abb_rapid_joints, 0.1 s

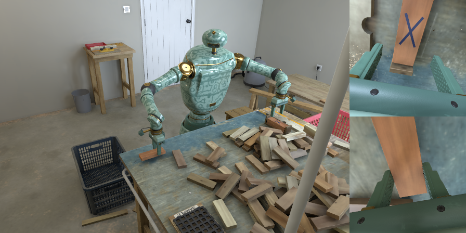R joints 62 78 -54 69 114 -98 110, 462 -626 49, 0 -1 -100, -100 1 0, 46. L joints 87 41 -70 94 119 -122 91, 564 230 108, 0 0 -100, 0 -100 0, 77. Torso joints 201. Base. Camera 1551 -1138 935, -76 44 -48, 50 87 0
T_ROB_R: MoveAbsJ [62.1,78.0,-53.5,69.3,114.1,-98.5,109.8], vmax, fine, tool0;
T_ROB_R: g_MoveTo 46.2;
T_ROB_L: MoveAbsJ [87.2,41.3,-70.4,93.7,119.1,-121.9,90.9], vmax, fine, tool0;
T_ROB_L: g_MoveTo 77.2;
Set_torso [200.9];
Set_base [0.0,0.0,0.0];

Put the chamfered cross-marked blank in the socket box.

T_ROB_R: MoveAbsJ [61.6,77.7,-53.6,68.9,113.6,-97.5,109.3], vmax, fine, tool0;
T_ROB_R: g_MoveTo 36.2;
T_ROB_L: MoveAbsJ [87.2,41.4,-70.3,93.8,119.0,-121.8,90.9], vmax, fine, tool0;
